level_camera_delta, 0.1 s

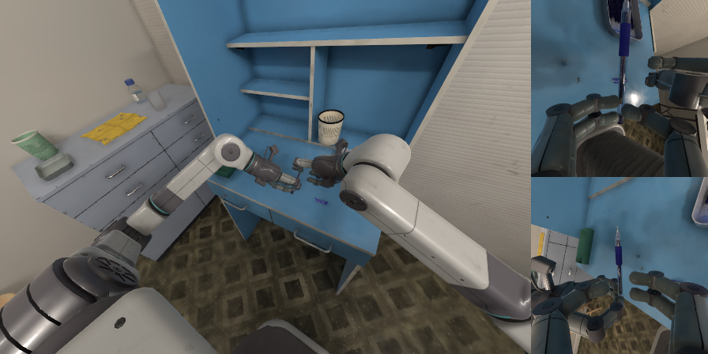R 55 409 369, -49 67 56, 75 65 -12, 24, tips 0 -21 129, 12 20 131, -12 20 131. L 24 449 348, 69 73 -5, 58 -58 -57, 2, tips 0 11 129, 12 -8 130, -12 -8 130. Camera 537, -11 74 67, 99 15 0

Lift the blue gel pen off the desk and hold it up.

R492511509500500500501t500500500i500500500m500500500 L500500500500500500498t500485489i500512492m500513493
